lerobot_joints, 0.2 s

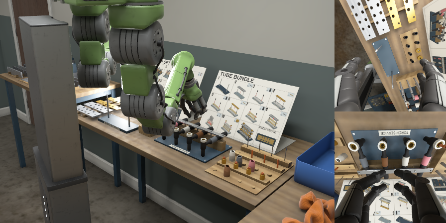R joints -44 10 28 84 125 129 67, 482 136 1007, 33 12 -94, -29 96 2, 17, tips 18 -16 147, 18 17 146, -18 16 147, -18 -17 147. L joints 60 -6 84 37 113 155 -132, 302 588 1069, 0 0 -100, 100 -9 0, 126, tips 18 74 147, 18 -74 147, -18 -74 147, -18 74 147. Torso joints 802. Base. Camera -263 -995 1529, 44 82 -35, 88 -48 0
{"right_j1.pos": -43.7, "right_j2.pos": 9.9, "right_j3.pos": 27.9, "right_j4.pos": 84.4, "right_j5.pos": 124.8, "right_j6.pos": 129.5, "right_j7.pos": 66.9, "right_grip.pos": 14, "right_thumb_x.pos": 18.2, "right_thumb_y.pos": -16.4, "right_thumb_z.pos": 146.8, "right_index_x.pos": 18.4, "right_index_y.pos": 16.8, "right_index_z.pos": 146.3, "right_middle_x.pos": -18.4, "right_middle_y.pos": 16.3, "right_middle_z.pos": 146.8, "right_ring_x.pos": -18.4, "right_ring_y.pos": -16.6, "right_ring_z.pos": 146.6, "left_j1.pos": 60.5, "left_j2.pos": -5.6, "left_j3.pos": 83.8, "left_j4.pos": 37.5, "left_j5.pos": 113.5, "left_j6.pos": 155.4, "left_j7.pos": -132.1, "left_grip.pos": 100, "left_thumb_x.pos": 18.4, "left_thumb_y.pos": 74.0, "left_thumb_z.pos": 146.6, "left_index_x.pos": 18.4, "left_index_y.pos": -74.1, "left_index_z.pos": 146.5, "left_middle_x.pos": -18.4, "left_middle_y.pos": -74.1, "left_middle_z.pos": 146.5, "left_ring_x.pos": -18.4, "left_ring_y.pos": 74.1, "left_ring_z.pos": 146.5, "t1.pos": 801.7, "forward.pos": 0.0, "left.pos": 0.0, "turn_left.pos": 0.0}

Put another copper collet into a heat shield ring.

{"right_j1.pos": -35.6, "right_j2.pos": 8.4, "right_j3.pos": 28.2, "right_j4.pos": 85.5, "right_j5.pos": 128.2, "right_j6.pos": 128.0, "right_j7.pos": 60.8, "right_grip.pos": 13, "right_thumb_x.pos": 18.2, "right_thumb_y.pos": -16.5, "right_thumb_z.pos": 146.8, "right_index_x.pos": 18.4, "right_index_y.pos": 16.9, "right_index_z.pos": 146.2, "right_middle_x.pos": -18.4, "right_middle_y.pos": 15.7, "right_middle_z.pos": 146.8, "right_ring_x.pos": -18.4, "right_ring_y.pos": -16.7, "right_ring_z.pos": 146.6, "left_j1.pos": 60.5, "left_j2.pos": -5.6, "left_j3.pos": 83.8, "left_j4.pos": 37.5, "left_j5.pos": 113.5, "left_j6.pos": 155.4, "left_j7.pos": -132.1, "left_grip.pos": 100, "left_thumb_x.pos": 18.4, "left_thumb_y.pos": 74.0, "left_thumb_z.pos": 146.6, "left_index_x.pos": 18.4, "left_index_y.pos": -74.1, "left_index_z.pos": 146.5, "left_middle_x.pos": -18.4, "left_middle_y.pos": -74.1, "left_middle_z.pos": 146.5, "left_ring_x.pos": -18.4, "left_ring_y.pos": 74.1, "left_ring_z.pos": 146.5, "t1.pos": 801.7, "forward.pos": 0.1, "left.pos": 0.0, "turn_left.pos": 0.0}
